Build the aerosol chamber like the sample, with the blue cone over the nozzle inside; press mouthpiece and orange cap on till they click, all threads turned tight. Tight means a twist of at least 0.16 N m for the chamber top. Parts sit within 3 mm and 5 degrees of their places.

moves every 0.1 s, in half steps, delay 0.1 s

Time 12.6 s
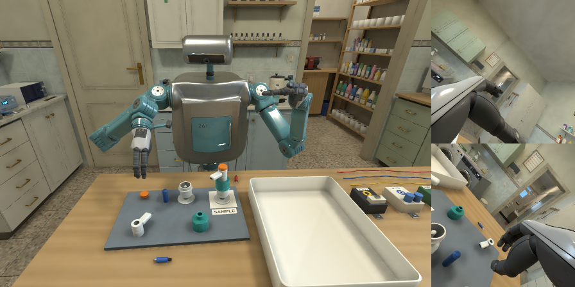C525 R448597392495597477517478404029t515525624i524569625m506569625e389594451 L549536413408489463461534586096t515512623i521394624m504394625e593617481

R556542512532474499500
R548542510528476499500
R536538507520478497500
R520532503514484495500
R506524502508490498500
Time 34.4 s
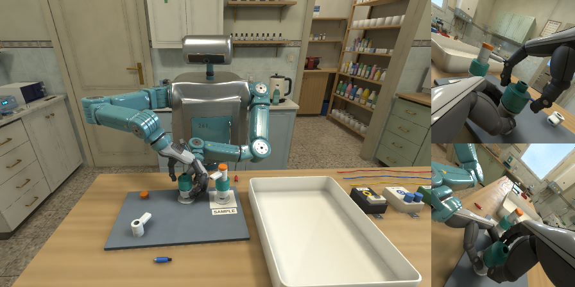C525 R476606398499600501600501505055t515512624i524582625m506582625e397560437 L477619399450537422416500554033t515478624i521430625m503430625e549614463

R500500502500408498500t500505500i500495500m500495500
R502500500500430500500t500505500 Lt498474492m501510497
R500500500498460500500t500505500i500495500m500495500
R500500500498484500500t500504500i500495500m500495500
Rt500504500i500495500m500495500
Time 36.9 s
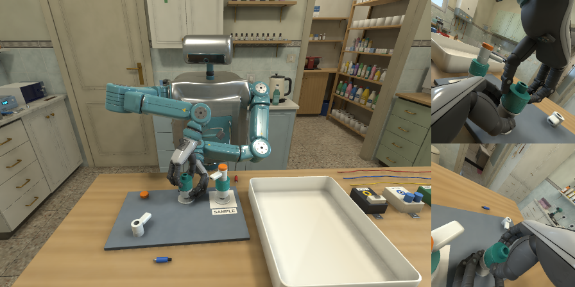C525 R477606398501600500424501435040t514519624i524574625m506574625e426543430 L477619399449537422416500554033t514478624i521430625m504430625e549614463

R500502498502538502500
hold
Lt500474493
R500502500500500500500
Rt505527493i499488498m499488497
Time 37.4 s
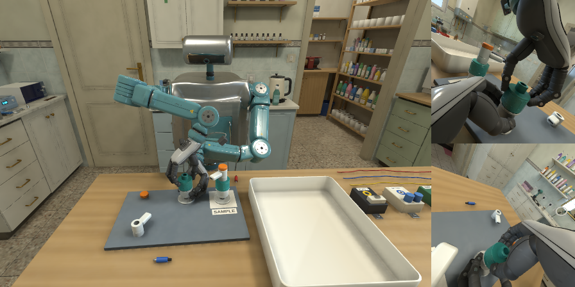C525 R477606398501600500414500448040t514519624i524574625m506574625e431540430 L477619399449537422416500554033t514478624i521430625m504430625e549614463

Rt504526494
Rt502512498i499494499m500494499
R500500498t499500500i499500500m501500500
Rt499499500i500501500m501501500
Rt500499500i500502500m500502500
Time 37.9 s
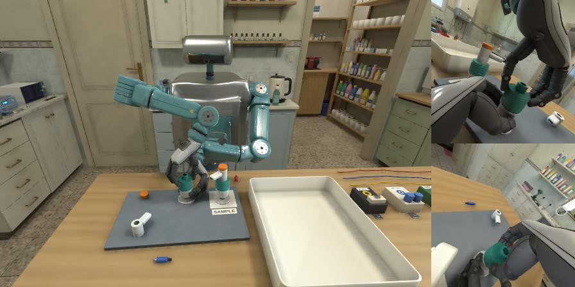C525 R476606398501600500414500448043t514516624i524575625m506575625e431540430 L477619399449537422416500554033t514478624i521430625m504430625e549614463

R500500500500484500500t500499500i500502500m500502500
R500500500500460500500t500498500i500503500m500503500e474486505
R500500500500432500500t501494500i500506500m500507500
R500500500500408500500t501495500m500505500
R500500500502394500500t501497500e407496522
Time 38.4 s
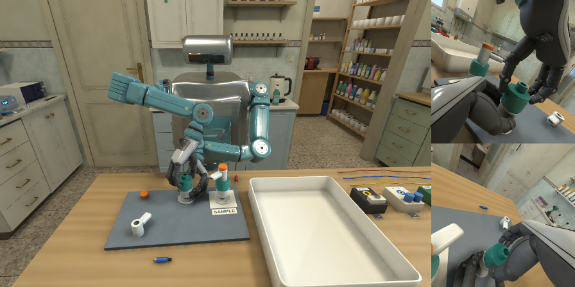C525 R477606398500600500446500416055t515511624i524581625m506581625e421538432 L477619399449537422416500554033t514478624i521430625m504430625e549614463

R498500500502388498500
R500500502500388498500i500501500e397512534
R500500502500388498500
R500500500500396500500t500501500
R498502498500406500500e449512528
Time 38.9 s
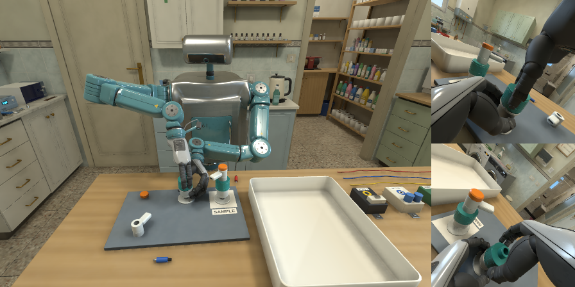C525 R477606398500600501541501409056t515511624i524582625m506582625e398542440 L477619399449537422416500554033t514478624i521430625m504430625e549614463

R498500498502412498500
R500498498500416498500
R500500498500420498500
R500500498500418500500e499558486
R500500498500410500500e513578475
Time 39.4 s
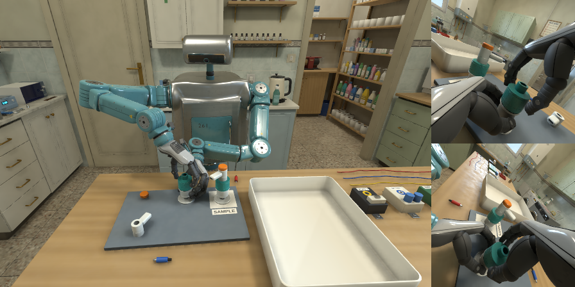C525 R477606398499600501592501462056t515511624i524582625m506582625e393549441 L477619399449537422416500554033t514478624i521430625m504430625e549614463

R500502500500404500500
R500502500500396500500
R500500500498394500500t500502500i500498500m500498500
R500502500500406498500t500505500i500495500m500495500
R500502500500428500500t500505500i500495500m500495500
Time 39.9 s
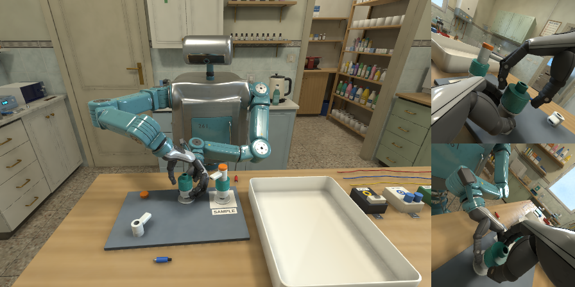C525 R476606398500600501588500547052t515513624i524580625m506580625e407561432 L477619399450537422416500554033t514478624i521430625m504430625e549614463

R500500500500458502500t500505500i500495500m500495500
R500500500498484502500t500504500i500495500m500495500
Rt500504500i500495500m501500500
R500500500500502500500t500503499i500499500m500498499
R500502498500522500500t501513498i499495499m500493498e480492507
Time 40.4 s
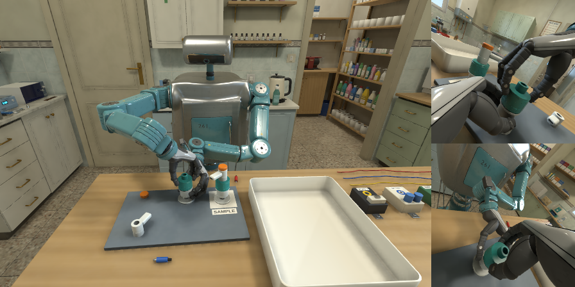C525 R477606398499600500578500563043t515517624i524575625m507576625e412561430 L477619399450537422416500554033t514478624i521430625m504430625e549614463

R500504498500546500500t501522495i499490498m499488497
R498502500500574500500t502525494i498488498m500487497
R498502500500596500500t502526493i498486497m500486496e421484537
R500502500500602500500
R500502500500600500500
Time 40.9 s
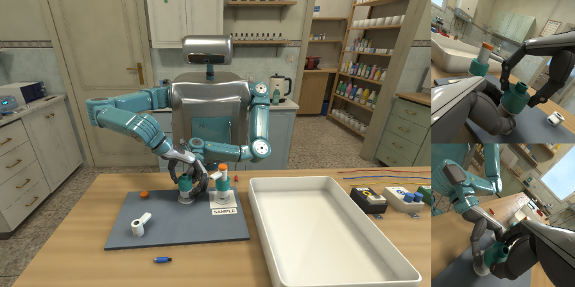C525 R476606398499600501600501500040t515520624i524574625m506575625e397558438 L477619399449537422416500554033t514478624i521430625m504430625e549614463

R500502500500594500500
R500502500500588500500e481462519
R500502500500586500500
R500502500500590500500
R500502498500594500500
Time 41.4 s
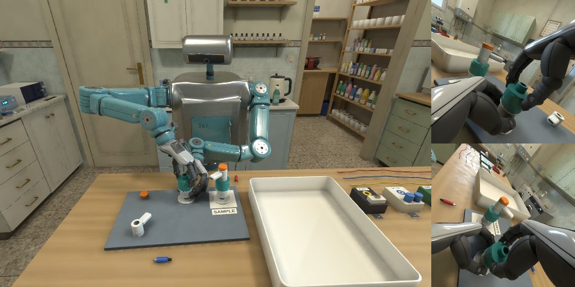C525 R476606398499600501569501428040t514520624i524574625m506575625e392549442 L477619399449537422416500555033t514478624i521430625m504430625e549614463

R500502498500600500500
R502502498500606500500
R502502498500608500500
R500502498500610500500e591490462
R500502498500610500500t504526493
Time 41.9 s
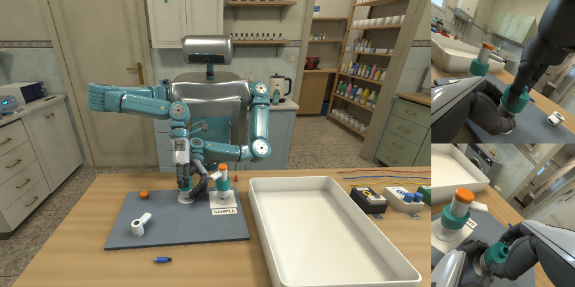C525 R477606398501600501483501402040t514519624i524574625m506574625e409546434 L477619399449537422416500554033t514478624i521430625m504430625e549614463

R500502498500608502500e597498472
R500502500500594502500e587482485
R500502500500574502500t508526494i498488498e572464497
R500502500500544500500
R500502500500520500500t511526494e520488501
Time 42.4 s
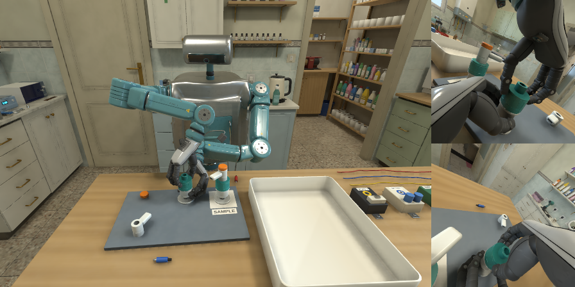C525 R477606398501600500422500437039t509519624i525572625m507574625e428541430 L477619399449537423417500555033t513477624i521430625m504430625e549614463

Rt513527493
Lt503475493
hold
R500502498502506500500t514527493m498486496
R500502500502516500500e518490501
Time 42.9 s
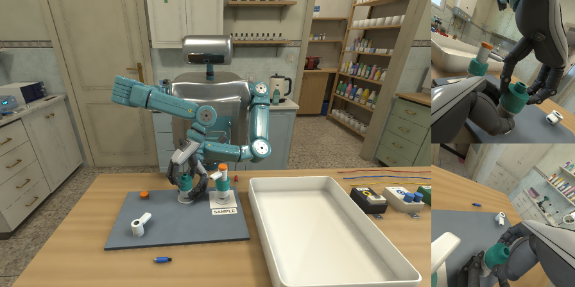C525 R477606398501600500420501440039t510519624i525572625m507574625e429540430 L477619399449537423417500555033t513477624i521430625m504430626e549614463

R500502500500526500500t515527493e524484503
R498502500500532500500
R498502498500528500500t516528493
Lt505476493i499518495m501511496
R498502498500508500500
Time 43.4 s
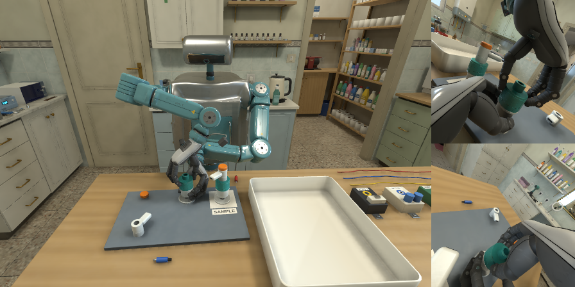C525 R477606398501600500410501455039t513518624i525572625m506573625e433539430 L477619398449537423417500555031t512476624i521430625m504430626e549614463

Ri497489497m500489496
hold
Rt511525494i497491498m500491497
R496500496t505510498i499496499m500496499
Rt500499500i501500500m500501500
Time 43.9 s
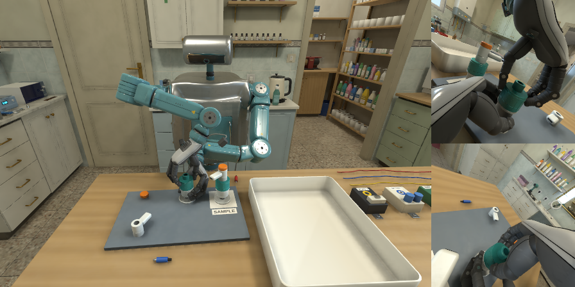C525 R477606398501600500410501456040t513517624i524572625m506573625e433539430 L477619398449537423417500555030t513475623i522431625m504430626e549614463

Ri501501500 Lt506477494
Rt501500500i500503500m500502500
R500500498t502500500i500504500m500503500
Rt502498500i500505500m500505500
R500490500t503496500i500508500m500508500e504490502
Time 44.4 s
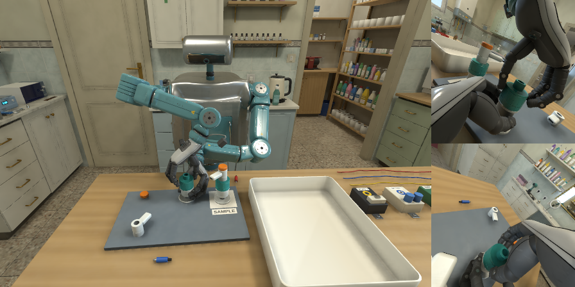C525 R476606398501600500409501458049t512512624i525576625m506576625e433539430 L477619398449538422416500555030t516476624i521431625m504431625e549614463

R500480500t504497500i499507500e502478508
R502464500498498500500t503499500e507462514 Lt502475492i499520494m500508498
R500452500498494500500t501501500e499460516
R494448494492472498500e471460519
R485454487484446497500e439464522
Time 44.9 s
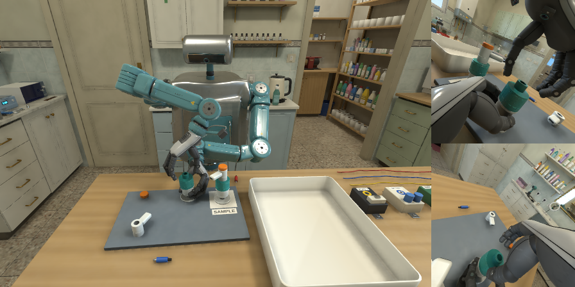C525 R476597397501600497413500450058t516510624i524583625m506582625e431531434 L477619399450537422416500554025t515474624i521432625m504436624e549614463

R473474471474432499500e409482522
R460496455464428501500e391510518
R454510448462426505500e389526520
R454512446464426511500t500503500i500498500m501499500e395526528
R454514446475428517500t500506500i500494500m501495500e405526534
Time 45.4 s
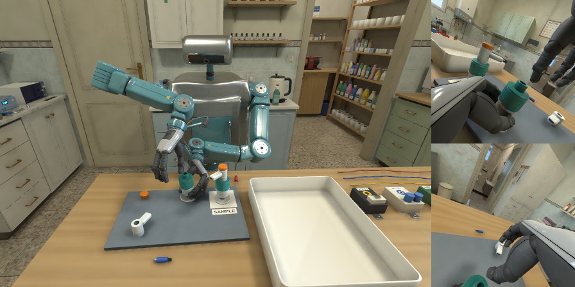C525 R467595385508596472462477411057t516511624i524582625m506582625e406532440 L477619399450537422416500554025t515474624i521432625m504436624e549614463

R456520444489430524500e411542531
R456524442507430526500t499505500i500495500m500495500e431542527
R456526440519430527500t500504500i500499500m500499500e457520522
R462522447523438521500t500502500i500499500m500498500e488496510
R470518455523450513500t500506500i499497500m500497500
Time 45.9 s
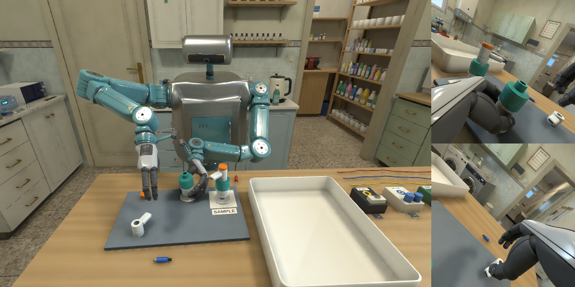C525 R455601372503598482526482405044t515518624i524576625m507577625e391538446 L477619399450537422416500554025t515474624i521432625m504436624e549614463

R476514459522456509500t500499500i500500501m500500501e511514486
R476516461520456507500t500499500i500500501m500500501e509540478
R475522463514450505500i500501500e505570474 Lt504474492i499520493m501505499
R475528465510444504500e511584470
R479532475506448502500e517572473
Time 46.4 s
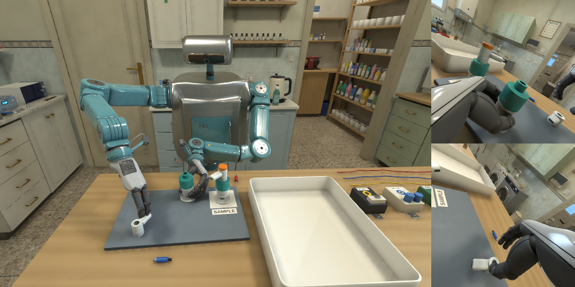C525 R449606362500600499564499423043t515518624i524576625m507576626e394550440 L477619399450537422416500554025t515474624i521432625m504436625e549614463

R490532488502458502500
R498522496500472502500
R500510500498486500500
hold
R498502500
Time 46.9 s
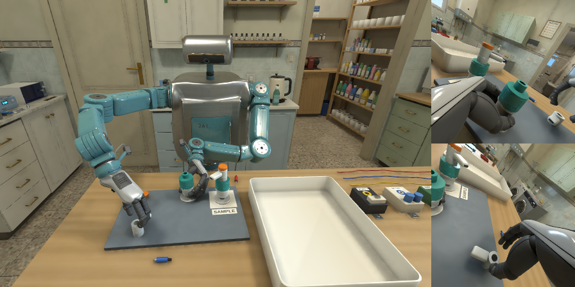C525 R447611360501600500579499439043t515518624i524576625m507576626e397557438 L477619399450537422416500554025t515474624i521432625m505436625e549614463

hold
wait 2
R500516500
R500532500t500502500i500498500m500496499
R498540500t500505500i500495500m500494499
R498534500m500494500
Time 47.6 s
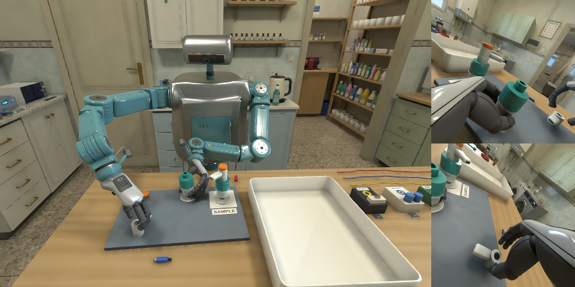C525 R447615360500600500579500439040t515519624i524575625m507574625e397560437 L477619399450537422416500554025t515474624i521432625m505436625e549614463

R500520500t500504500i500495500m500495500
Rt500504500i500495500m500495500
Rm500495500
Rt500504500i500495500m500495500
Rt500504500i500495500m500495500
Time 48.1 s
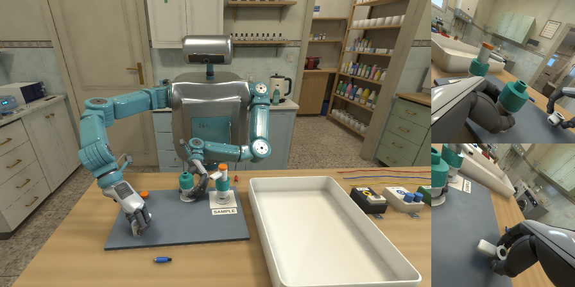C525 R447619360500600499579499439027t515525624i524567625m507565625e397561437 L477619399450537422416500554025t515474624i521432625m505436625e549614463

Rt500499500i500495500m499500500
Rt500501500i500499500m500499500
Rt500509498i500498499m500496498
Rt501516496i499496498m500493497
R500488500500498500500t501511498i499497499m500495498
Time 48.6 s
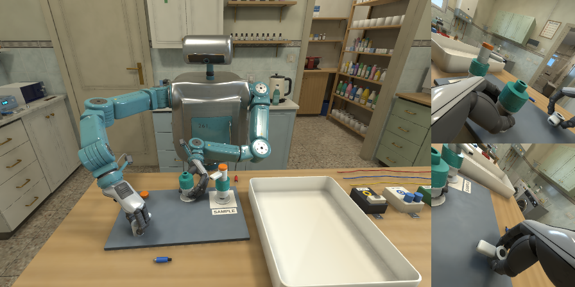C525 R447619360500600500579499439023t515526624i524564625m507564625e397561437 L477619399450537422416500554025t515474624i521432625m505436625e549614463

R500464500500494500500t501511498i499495499m499494498
R500434502492486500500t501512497m499493498
R500410506478478501500i499494498e477466517
R505396514466470499500t500513496e463462527
R517396529460466500500m500493497
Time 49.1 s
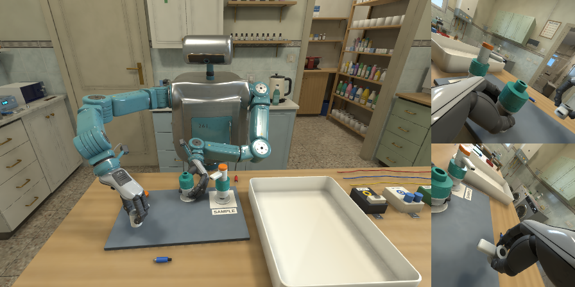C525 R447604361500599489586494450022t516527624i523564625m506563626e392554441 L477619399450537422416500554025t515474624i521432625m505436625e549614463

R532412549464464501500
R549432566474466503500t501514497
R559452578490468504500t501515496i499493498m500493497
R565468584508468506500t501516496m500492497
R569480585524468509500t501518495i499492498e527476483
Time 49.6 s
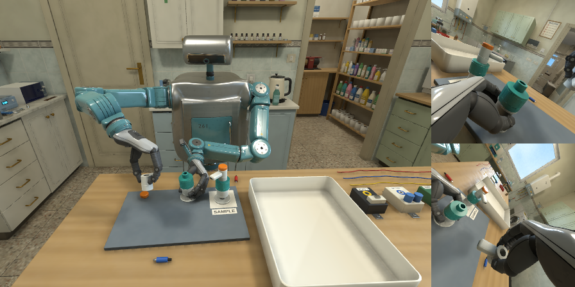C525 R459585375505595468597488480022t516527624i523564625m506563625e387550446 L477619399450537422416500554025t515474624i521432625m505436625e549614463

R571492583536468511500m500491496e547474470
R569502579539468513500e555480466
R565514578534468511500
R548528558522474509500
R525538527510482504500
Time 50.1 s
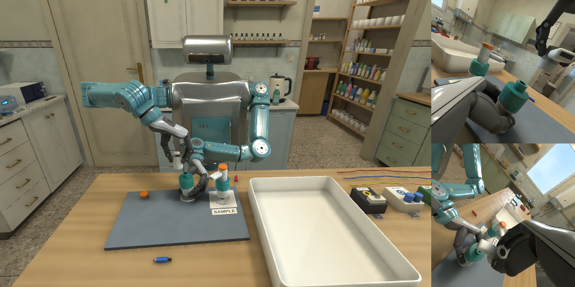C525 R476585398501600497600499507021t516527624i524564625m507563625e398546438 L477619399450537422416500554025t515474624i521432625m505436625e549614463

R506536508504490500500
R500524500
Lt505474492i499521493m500505499
R500502500 L500500500
hold
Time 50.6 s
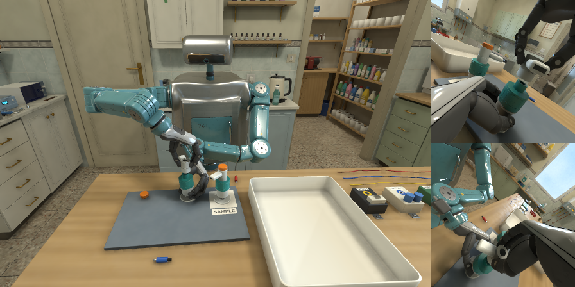C525 R478591400500600500599500514021t516527624i524564625m507563625e399549437 L477619399450537422416500554025t515474624i521432625m504436625e549614463

hold
hold
hold
R496500498502500496500
R494500494502500494500
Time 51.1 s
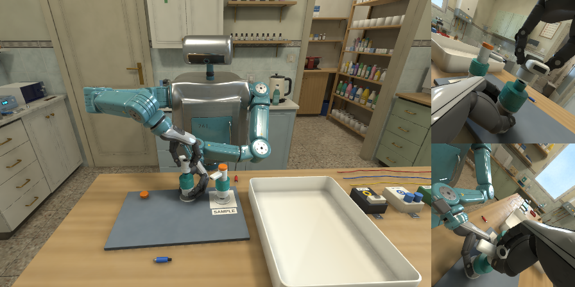C525 R478591400501600501599499514021t516527624i524564625m507563625e399549437 L477619399450537422416500554025t516474624i521432625m504436625e549614463

R496506496502500496500
R498510498
R500512500
R500512500
R500512500
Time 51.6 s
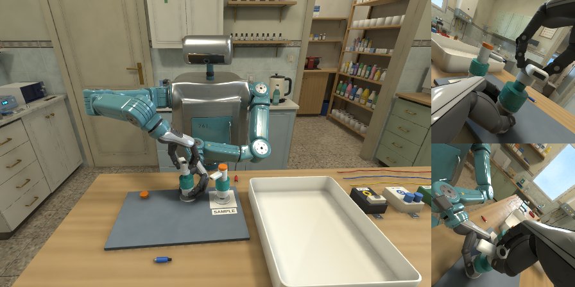C525 R477593399503600501599497514021t516527624i524564625m507563625e398551437 L477619399450537422416500554025t516474624i521432625m504436625e549614463

R500510500
R500508500
hold
Lt503475492
hold
hold
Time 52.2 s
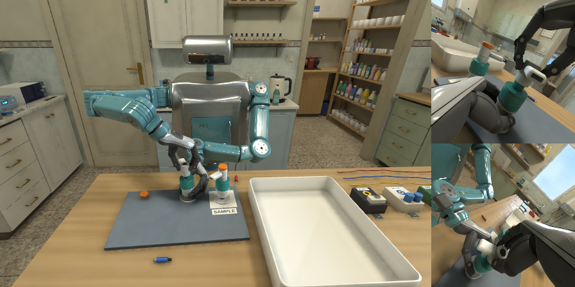C525 R477594399503600501599496514021t516527624i524564625m507563625e398552437 L477620399450537422416500554025t515474624i520432625m504436625e549614463

R500512500t502527490i498487496m499487495
R500518500t504536485i498483494m499483492
R500524500t504536484
R498528502t504537484i497482493m499482492e502504498
R498534502e502506498
